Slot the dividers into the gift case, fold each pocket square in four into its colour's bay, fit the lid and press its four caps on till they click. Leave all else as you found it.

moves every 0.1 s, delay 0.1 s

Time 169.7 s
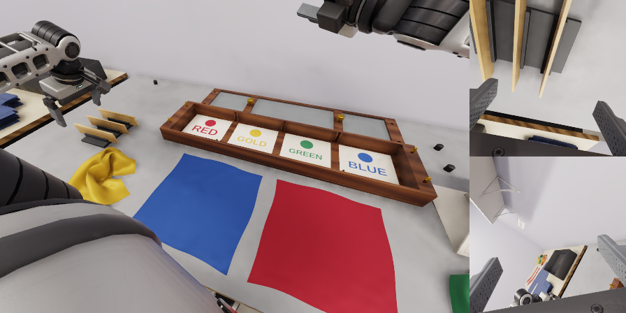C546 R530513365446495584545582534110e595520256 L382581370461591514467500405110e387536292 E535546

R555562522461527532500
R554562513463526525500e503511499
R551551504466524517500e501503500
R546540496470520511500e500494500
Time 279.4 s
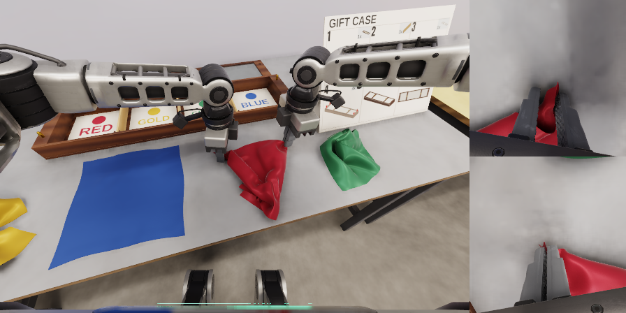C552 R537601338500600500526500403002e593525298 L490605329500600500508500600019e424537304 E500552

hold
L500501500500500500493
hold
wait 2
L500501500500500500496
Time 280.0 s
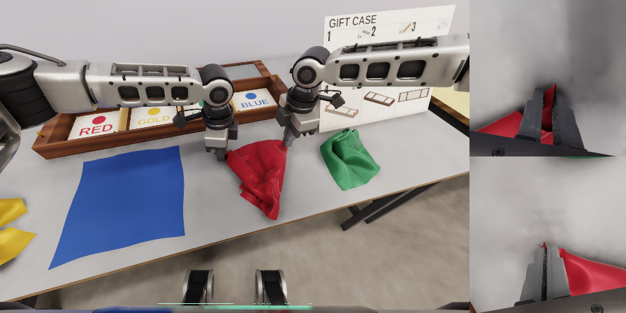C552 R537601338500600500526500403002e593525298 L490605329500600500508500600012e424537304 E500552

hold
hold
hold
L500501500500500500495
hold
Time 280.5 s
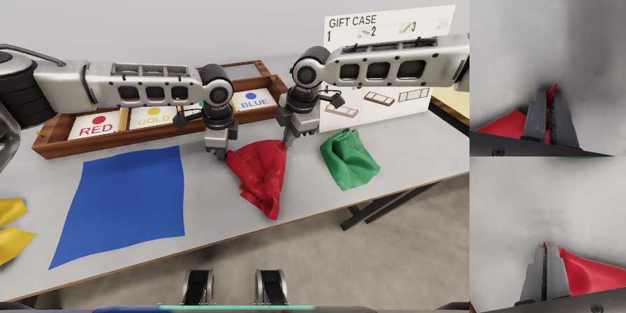C552 R537601338500600500526500403002e593525298 L490605329500600500509500600002e424537304 E500552

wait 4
R499496501 L499495500
R499492502 L497488499
R499491503 L497483499
R499490502 L498482500
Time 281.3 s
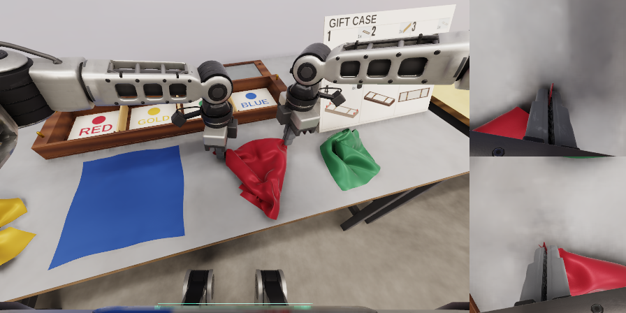C552 R537599339500600500526500404002e592524298 L489602329500600500508500600002e422535304 E500552

R498480502 L496475500
R498469502 L494467499
R497464502 L494463500
R497464502 L495463500e496478498
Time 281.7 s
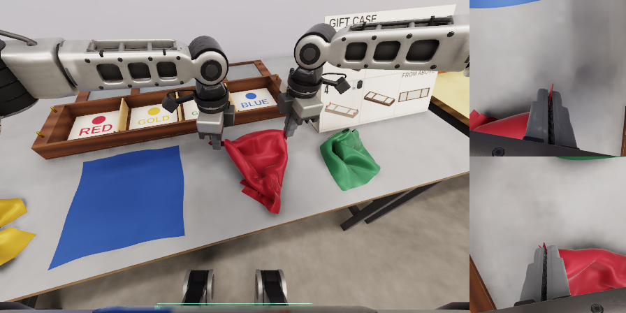C552 R536589339500600500526500403002e592519297 L488590329500600500508500600002e420529303 E500552

R497464502 L494464500
R497464501e497482497 L494464499
R497465501e496481497 L494464499
R498465502 L494463500
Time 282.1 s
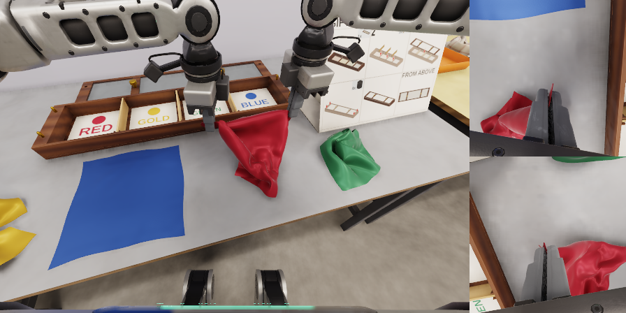C552 R534572340500600500526500404002e591511296 L485573329500600500509500600002e418520302 E500552

R497464502 L494463500
R497464502 L494464499
R497464502 L494464499
R497464502 L494464500
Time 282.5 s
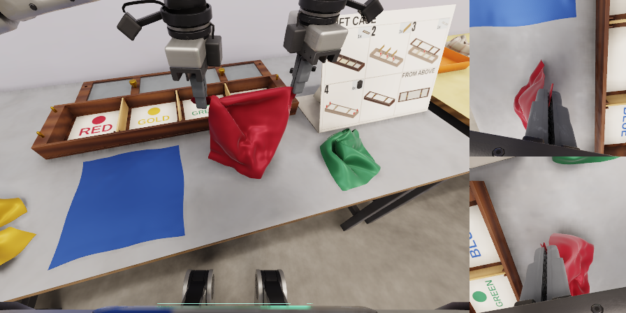C552 R533556341500600500526500404002e588505296 L482557328500600500509500600002e417513300 E500552

R498465502e491483497 L494464500e502478494
R498465502e491482497 L494464500e502472490
R498464502e489484498 L494463499e502471490
R498467502e489487498 L494466499e503473489
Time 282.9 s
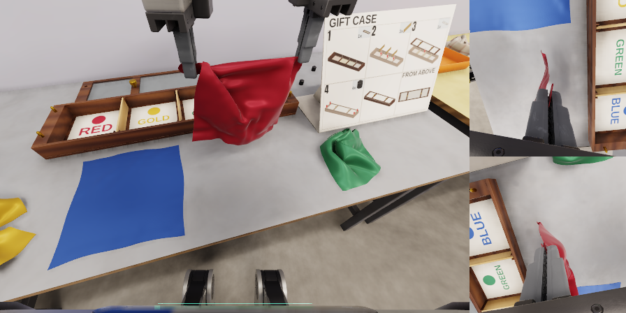C552 R532540342500600500526500404002e584498295 L480541328500600500509500600002e417502296 E500552

R499480501e493492498 L496480500e502483492
R501494501 L498494500
hold
hold
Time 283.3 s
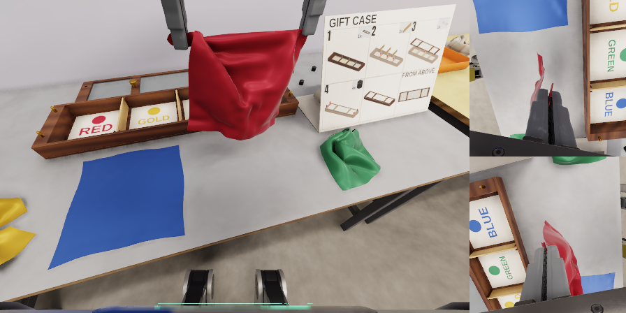C552 R531533342500600500526500404002e582496294 L479533328500600500509500600002e418498294 E500552

hold
hold
hold
hold
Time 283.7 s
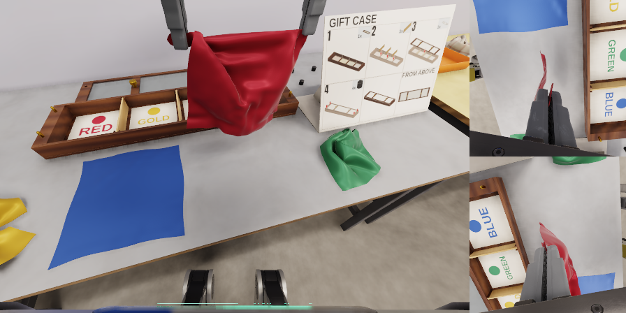C552 R531533342500600500527500404002e582496294 L479533328500600500509500600002e418498294 E500552

hold
hold
hold
hold
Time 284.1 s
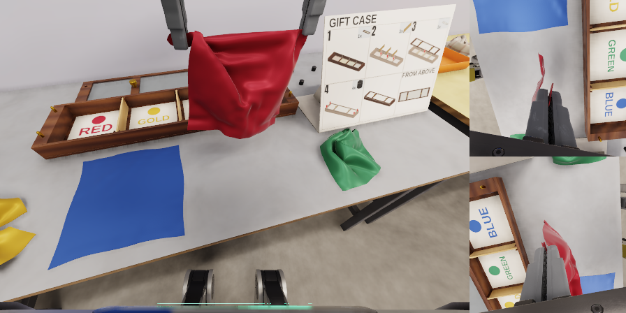C552 R531533342500600500527500404002e582496294 L479533328500600500509500600002e418498294 E500552

hold
hold
hold
hold
